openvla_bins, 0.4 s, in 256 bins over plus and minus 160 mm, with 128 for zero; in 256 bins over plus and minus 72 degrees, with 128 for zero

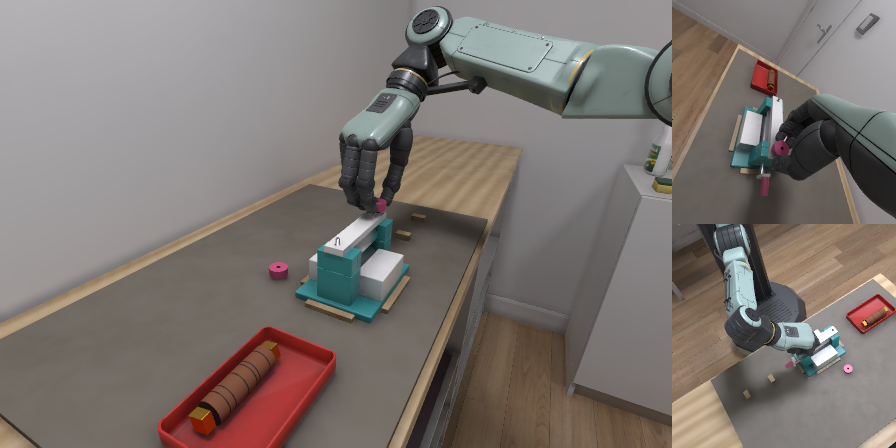R 64 -39 598, -2 91 41, -76 25 -60, 22, tips 18 35 148, 30 77 149, 8 75 149, -13 49 74. Camera 334, 2 -91 -41

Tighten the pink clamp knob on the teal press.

128 128 127 127 180 152 15 128 130 127 128 127 128 128 127 128 128 129 125
